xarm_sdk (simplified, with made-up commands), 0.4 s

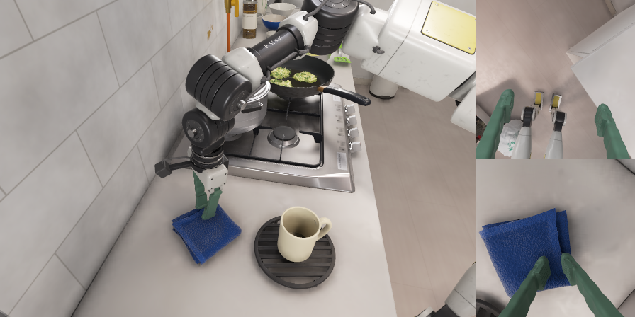R 621 -586 899, 9 -3 -100, -2 -100 3, 18. L 512 -18 1035, 0 0 -100, 0 -100 0, 124. Camera 791 -181 1456, -40 -62 -67, -84 55 0
right.set_servo_cartesian([620.7, -585.5, 899.4, 178.1, -5.4, -0.7])
right.set_gripper_position(125)
left.set_servo_cartesian([512.2, -17.7, 1035.5, -179.9, 0.1, 0.1])
left.set_gripper_position(850)

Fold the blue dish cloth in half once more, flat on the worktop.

right.set_servo_cartesian([655.3, -600.2, 912.9, 185.7, -5.4, 1.2])
right.set_gripper_position(301)
left.set_servo_cartesian([512.3, -17.5, 1035.3, -180.0, 0.2, 0.1])
